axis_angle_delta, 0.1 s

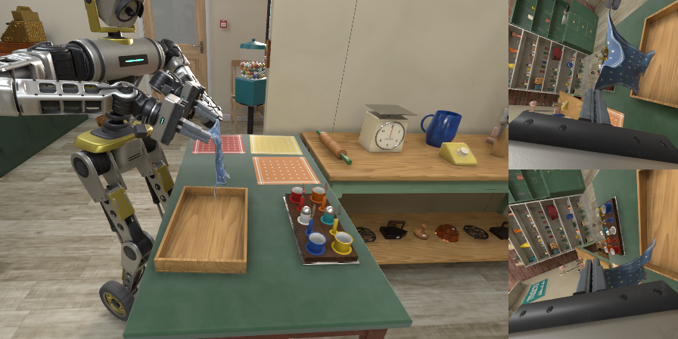R 510 -162 287, 81 41 -42, -38 -19 -91, 2. L 433 -11 286, 92 4 -39, -38 -18 -91, 2. Base. Camera 907 -696 543, -38 80 -46, 89 45 4

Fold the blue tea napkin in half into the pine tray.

right position: -0.6 -2.8 -0.2; rotation: 0.82 -0.50 -0.30 0.1; gripper: 0.1
left position: -0.5 -2.7 -0.3; rotation: 0.38 -0.23 -0.90 0.2; gripper: 0.0
base: 0.0 0.0 0.0
